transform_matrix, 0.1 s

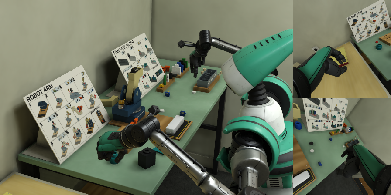R 451 -409 233, 0 0 -100, 50 -87 0, 29, tips 15 17 124, 15 77 125, 6 44 74, -10 40 66, -21 39 60. L 448 410 236, 17 -26 -95, -99 -1 -17, 13, tips 15 -33 124, 24 -60 126, 6 -61 125, -10 -40 66, -22 -39 59. Base. Camera -55 1328 910, 36 -84 -41, -92 -40 2
right matrix: 0.865 0.501 -0.003 0.451 0.501 -0.865 -0.002 -0.409 -0.004 0.000 -1.000 0.233; gripper: 0.029; thumb: 0.015 0.017 0.124; index: 0.015 0.077 0.125; middle: 0.006 0.044 0.074; ring: -0.010 0.040 0.066; little: -0.021 0.039 0.060
left matrix: -0.038 -0.985 0.168 0.448 -0.966 -0.007 -0.259 0.410 0.257 -0.172 -0.951 0.236; gripper: 0.013; thumb: 0.015 -0.033 0.124; index: 0.024 -0.060 0.126; middle: 0.006 -0.061 0.125; ring: -0.010 -0.040 0.066; little: -0.022 -0.039 0.059
base: 0.000 0.000 0.000

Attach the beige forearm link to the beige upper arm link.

right matrix: 0.865 0.501 -0.004 0.452 0.501 -0.865 -0.001 -0.408 -0.004 -0.001 -1.000 0.233; little: -0.021 0.040 0.059
left matrix: -0.038 -0.985 0.168 0.449 -0.966 -0.007 -0.259 0.410 0.257 -0.172 -0.951 0.236; thumb: 0.015 -0.032 0.124; middle: 0.006 -0.061 0.126; little: -0.021 -0.039 0.059
base: 0.005 -0.004 -0.018
